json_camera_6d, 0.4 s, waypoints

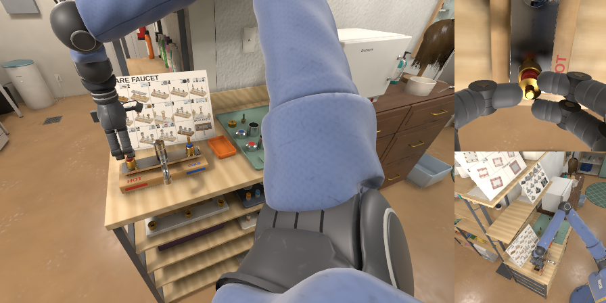R -324 2 651, 0 79 61, 39 56 -73, 10, tips 0 -19 159, 15 15 160, -15 12 160. Base. Head -56 37. Camera 520, 0 -79 -61
{"arm": {"position": [-0.324, 0.002, 0.651], "rotation": [0.921, -0.235, 0.309, 0.388, 0.562, -0.731], "gripper": 0.010, "thumb": [0.000, -0.019, 0.159], "index": [0.015, 0.015, 0.160], "middle": [-0.015, 0.012, 0.160]}, "base": [0.000, 0.000, 0.000], "head": [-0.979, 0.650]}

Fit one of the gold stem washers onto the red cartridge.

{"arm": {"position": [-0.325, 0.010, 0.657], "rotation": [0.921, -0.237, 0.309, 0.389, 0.561, -0.731], "gripper": 0.006, "thumb": [0.000, -0.017, 0.158], "index": [0.015, 0.012, 0.159], "middle": [-0.015, 0.012, 0.160]}, "base": [0.000, 0.001, 0.001], "head": [-0.978, 0.650]}
